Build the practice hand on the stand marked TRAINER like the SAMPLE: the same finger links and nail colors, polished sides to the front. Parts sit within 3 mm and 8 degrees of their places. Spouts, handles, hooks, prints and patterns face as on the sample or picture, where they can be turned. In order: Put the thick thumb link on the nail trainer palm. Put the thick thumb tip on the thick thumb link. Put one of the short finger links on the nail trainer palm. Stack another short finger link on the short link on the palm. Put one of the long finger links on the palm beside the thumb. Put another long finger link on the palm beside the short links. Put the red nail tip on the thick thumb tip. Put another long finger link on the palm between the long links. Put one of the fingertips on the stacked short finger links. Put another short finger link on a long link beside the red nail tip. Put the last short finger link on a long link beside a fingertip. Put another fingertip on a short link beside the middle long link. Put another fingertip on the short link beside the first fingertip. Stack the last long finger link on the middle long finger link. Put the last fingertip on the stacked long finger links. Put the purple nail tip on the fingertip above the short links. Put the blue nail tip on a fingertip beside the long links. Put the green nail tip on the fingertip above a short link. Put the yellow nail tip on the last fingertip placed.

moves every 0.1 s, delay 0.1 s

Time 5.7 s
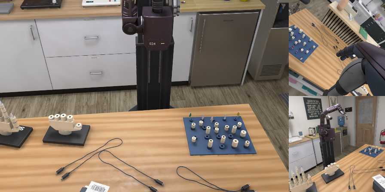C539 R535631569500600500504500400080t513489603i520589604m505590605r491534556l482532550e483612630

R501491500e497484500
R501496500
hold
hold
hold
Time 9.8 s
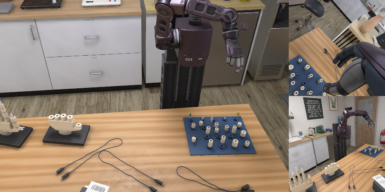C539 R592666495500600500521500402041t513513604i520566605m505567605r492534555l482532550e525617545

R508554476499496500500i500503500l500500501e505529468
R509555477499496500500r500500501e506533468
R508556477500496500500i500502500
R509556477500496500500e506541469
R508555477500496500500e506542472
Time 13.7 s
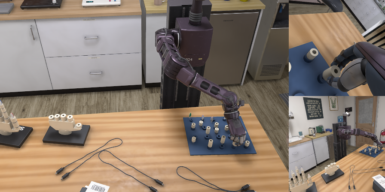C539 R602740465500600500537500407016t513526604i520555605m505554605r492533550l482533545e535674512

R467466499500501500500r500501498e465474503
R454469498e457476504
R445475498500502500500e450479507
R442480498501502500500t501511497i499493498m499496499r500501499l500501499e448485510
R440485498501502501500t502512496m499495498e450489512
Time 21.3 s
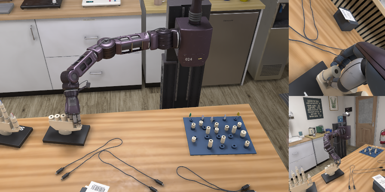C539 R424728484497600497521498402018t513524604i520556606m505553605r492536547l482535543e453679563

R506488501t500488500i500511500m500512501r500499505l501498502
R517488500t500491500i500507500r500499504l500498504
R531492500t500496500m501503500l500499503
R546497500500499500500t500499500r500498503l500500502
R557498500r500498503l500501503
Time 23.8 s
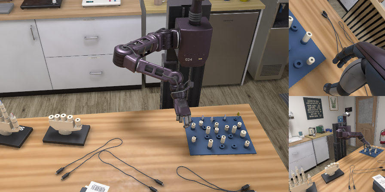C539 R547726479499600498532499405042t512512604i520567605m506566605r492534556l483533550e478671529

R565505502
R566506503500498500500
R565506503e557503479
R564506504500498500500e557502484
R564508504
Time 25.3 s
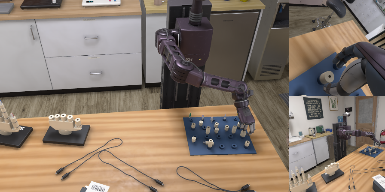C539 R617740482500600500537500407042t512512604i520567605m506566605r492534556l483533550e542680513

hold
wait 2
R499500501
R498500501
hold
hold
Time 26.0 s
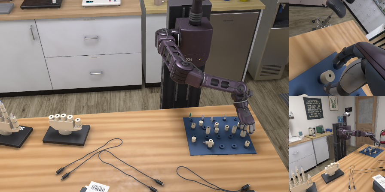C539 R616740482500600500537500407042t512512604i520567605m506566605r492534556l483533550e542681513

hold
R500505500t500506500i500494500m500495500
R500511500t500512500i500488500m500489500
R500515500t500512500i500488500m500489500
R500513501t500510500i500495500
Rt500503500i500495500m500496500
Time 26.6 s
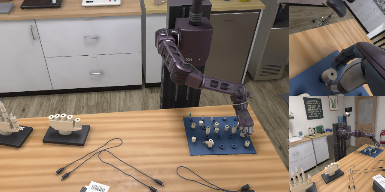C539 R616743481500600500537500407023t512521604i520557605m506557605r492534556l483533550e542683513

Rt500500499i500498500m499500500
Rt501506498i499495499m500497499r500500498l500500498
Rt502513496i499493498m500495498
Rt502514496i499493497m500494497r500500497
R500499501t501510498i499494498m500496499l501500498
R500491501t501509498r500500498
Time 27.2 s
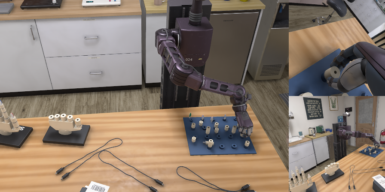C539 R616745481500600500537500407016t513525604i520554605m505553604r492534554l482533549e542684513

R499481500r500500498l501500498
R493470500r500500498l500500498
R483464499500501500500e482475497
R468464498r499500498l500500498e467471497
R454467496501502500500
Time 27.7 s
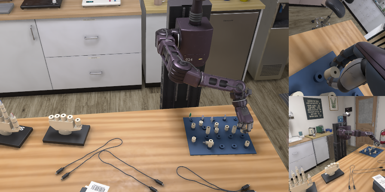C539 R614736481500600500537500407016t513525604i520554605m505553605r492533551l483533546e538679513

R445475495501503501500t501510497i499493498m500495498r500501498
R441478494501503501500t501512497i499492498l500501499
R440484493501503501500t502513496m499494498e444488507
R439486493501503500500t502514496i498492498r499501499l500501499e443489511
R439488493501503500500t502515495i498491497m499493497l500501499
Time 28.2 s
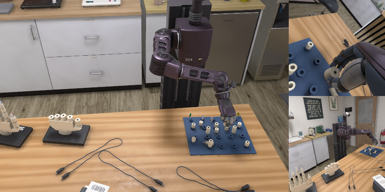C539 R589724478500600501533501406016t512525604i520553605m505553605r492534548l482534544e515670513

R439488492501502501500
R439489491501502501500t501510497i499493498m500496498r500501499
R440489491501502501500l500501499
R441489491t501510498r500501499e457497524
R440489490500502501500e459498526
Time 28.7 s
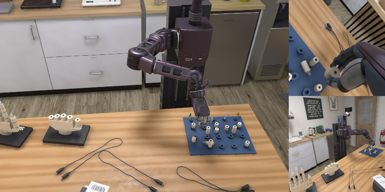C539 R560719474500600502530502405016t513525604i520553605m504553604r491535547l482535543e491668521

R440490490t501511497e462499527
R440490491500502500500t501510497
R439490493t501511497m501495499
R438490494t501513496i499492498m501495498
R439492495500501501500t501514496i499491498m500494498
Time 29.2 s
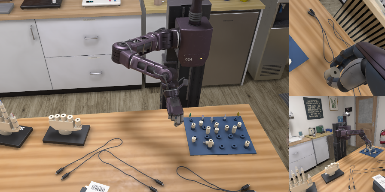C539 R532714469500600502527502404016t513525604i520553605m505553605r491536547l482535542e473668534

R440492496t502515495i498491497m500493497
R440493499500502501500
R438494501e480503528
R437495503
R438495505500501500500
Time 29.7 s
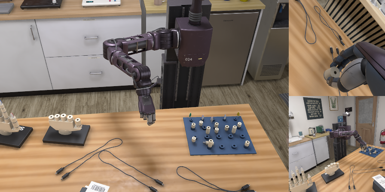C539 R503711468499600502526502403015t513525604i520553605m505553605r491536547l482535542e462671546

R438497507
R439498509499501500500
R439499511499501501500
R439498512499502501500
R440499514
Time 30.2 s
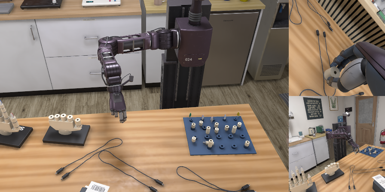C539 R473710471500600501524501403015t513525604i520553605m505553605r491536547l482535542e455674557

R440500515
R440501516499501500500
R441501516
R444502516
R449502515500501501500
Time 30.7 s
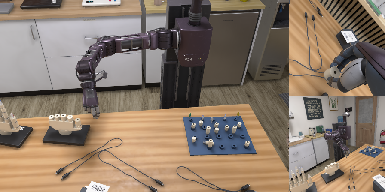C539 R445710477500600500522500403015t513525604i520553605m505553605r491536547l482535542e453676563

R457503513500501501500
R467503511
R479505508
R488506505
R495505502500501500500
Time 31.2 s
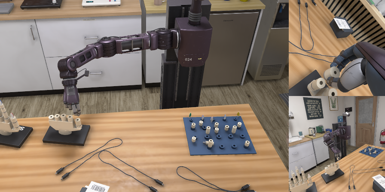C539 R425712483500600500522500402015t513525604i520553605m505553605r491536547l482535542e454676560

hold
hold
hold
R502499501
hold
R502503501499500501500
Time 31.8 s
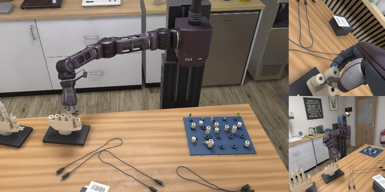C539 R424713483500600500521500402015t513525604i520553605m505553605r491536547l482535542e454677559

R503508501499500502500
R503512501499500502500
R502511501499500501500
R502508501
R501506501
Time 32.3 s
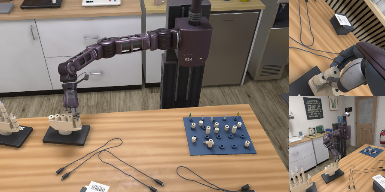C539 R424718483498600499521499402015t513525604i520553605m505553605r491536547l482535542e453678562

R501505501
R501504501
R502503501
hold
hold
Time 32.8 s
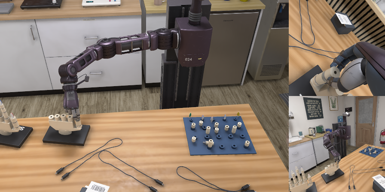C539 R424720483498600498521499402015t513525604i520553605m505553605r491536547l482535542e453679562

R501501500
hold
hold
R501503501
R501505501
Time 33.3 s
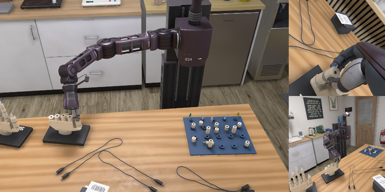C539 R424720483498600498521499402015t513525604i520553605m505553605r491536547l482535542e453679562

R501506501
R501506500
R501506500
R501506500
hold
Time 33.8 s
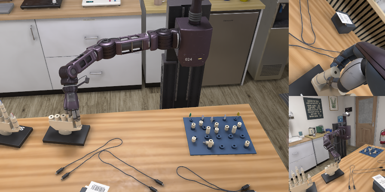C539 R424721483498600498521498402015t513525604i520553605m505552604r491536547l482535542e453680562

hold
R501503500t501511497i499494498m499495498
R501501500t500504499i500498499m500498499
R501500500t500499500i500501500m500501500
R501498500t500497500i500503500m501503500
R502493501t500495500i500505500m500505500
R505487501t500491500i500510500m500511500r500500503l500499503
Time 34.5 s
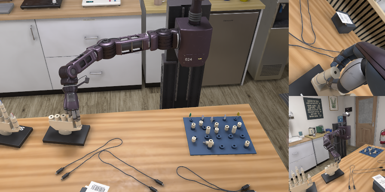C539 R424721483498600499521499402020t512522604i520555605m505554604r491536547l482535542e453680562

R515485500499499500500t500493500i500508500r500499503l500499502
R528487499498498500500i500505500m500505500r500498506l501498505
R543491498498498499500t500499501m500501501r500499503l500499502
R555494497498497499500l501498503
R563496496498497499500r500500502l501499502
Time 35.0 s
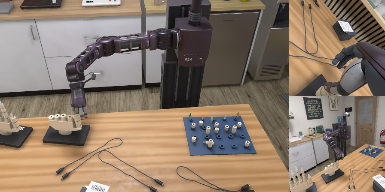C539 R435716483499600496523497403036t512515604i520564605m505564605r492534552l482533547e451679567

R565497496497496499500l501499502
R566498496497496499500
R566499496497496499500r500500502l500500501
R567500495498496498500
R567501494498496498500
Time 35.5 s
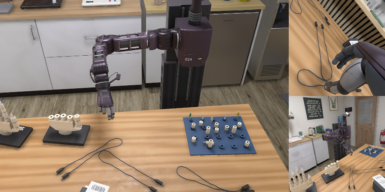C539 R465715480500600492528492404036t512515605i520564605m505564605r492534554l482532549e450680572

R566502494498497498500l500501501
R566502493498496499500
R565503493498496499500
R565504492499496499500
R565506491499496499500
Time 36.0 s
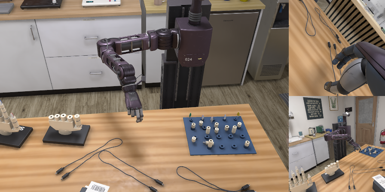C539 R495716477502599489534489406036t512515605i520564605m505564605r492534555l482533550e453680563

R565507490500496499500
R565509490500496500500
R564510489500496500500
R565512490501496500500
R564512491502496500500
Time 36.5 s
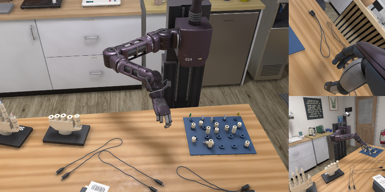C539 R525720472503599490539489409036t512515605i520564605m505564605r492534555l482533550e462682545

R564512493502496500500
R564512494501497501500
R565512495501497501500
R565512495502497501500e548482466
R564512496502497501500e551481470
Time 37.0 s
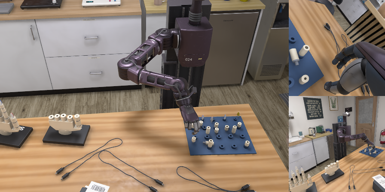C539 R555726469503600493544493411036t512515605i520564605m505564605r492534555l482533550e481685526

R564511497501497501500e553486474
R565512499502497500500
R565511498502497500500
R564511498502497501500
R564512499501497501500
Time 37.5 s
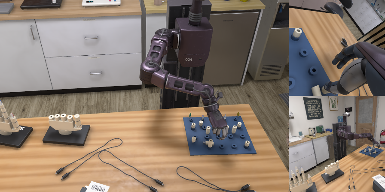C539 R584732467502600497549497413036t512515605i520564605m505564605r492534555l482533550e506682514

R562511499501497501500e562508495
R558511500e557506500
R550509500501498500500
R541508500
R527507500500499500500
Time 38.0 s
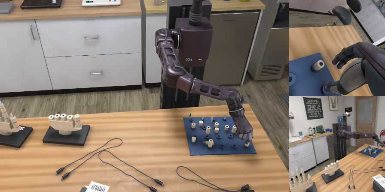C539 R611737467500600500552500415036t512515605i520564605m505564605r492534555l482533550e534685512

R516508500
R507506500
R502503500500500500500
hold
hold
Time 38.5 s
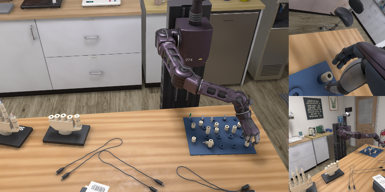C539 R617740466500600500553500415036t512515605i520564605m505564605r492534555l482533550e543688514

hold
R500506501t500513500i500488500m500488500
R500512501
R500515501t500512500i500488500m500488500
R500512501t501505499i499498500m500497499
R500507501t501510497i499497499m500496498r500500498l500500498
